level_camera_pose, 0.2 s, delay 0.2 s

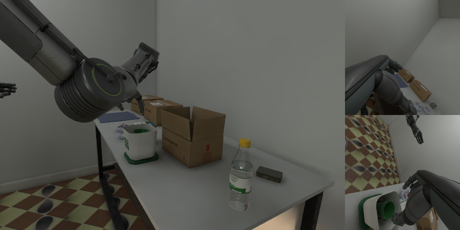R -173 161 811, 15 92 37, -93 0 37, 55, tips 18 6 148, 18 105 149, 8 52 88, -12 48 79, -25 47 71. L -856 116 1009, 94 17 30, 25 29 -93, 114, tips 18 13 147, 25 -124 148, 5 -124 149, -15 -125 145, -33 -123 122. Camera 407, 0 22 97, 100 -2 0
R457540453515592537407500537055t500500500i500500500m500500500r500500500l500500500 L286529502594517530525529407114t500500500i500500500m500500500r500500500l500500500

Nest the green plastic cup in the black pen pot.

done
